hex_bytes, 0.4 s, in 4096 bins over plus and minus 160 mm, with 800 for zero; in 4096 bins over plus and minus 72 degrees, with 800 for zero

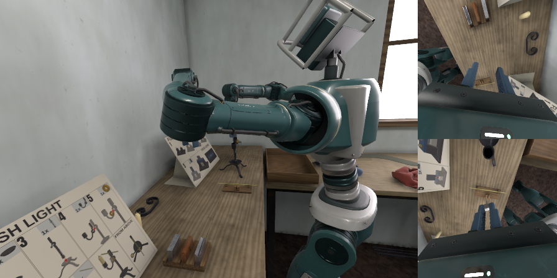R 102 227 934, 2 100 0, 99 -2 14, 11. L -75 176 647, 1 100 -1, -74 1 67, 40. Base. Camera 498, -2 25 97, 100 7 0

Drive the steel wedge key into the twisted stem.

A318FB7A780480D627FFF800800800800800800A1E800800800
